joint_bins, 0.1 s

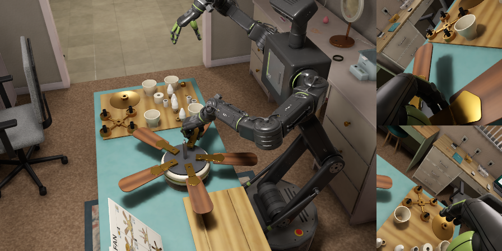R joints 119 65 -78 115 -91 97 -130, 406 -275 432, 0 0 -100, 100 0 0, 96, tips 15 -12 123, 21 106 124, 4 106 125, -13 107 122, -28 104 102. L joints 91 40 -103 113 57 -51 54, 465 66 145, -1 -2 -100, -84 54 0, 23, tips 15 -25 124, 25 -63 125, 8 -64 125, -10 -41 58, -20 -38 54. Torso joints 460. Base. Camera 722 1291 1220, -15 -76 -63, -98 22 -4

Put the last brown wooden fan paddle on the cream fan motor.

128 128 128 128 128 128 128 255 128 128 128 128 128 128 128 128 128 128 128 128 128 128 128 125 129 128 125 132 133 125 22 128 128 128 128 128 128 128 128 128 128 128 128 128 128 128 128 128 128 128
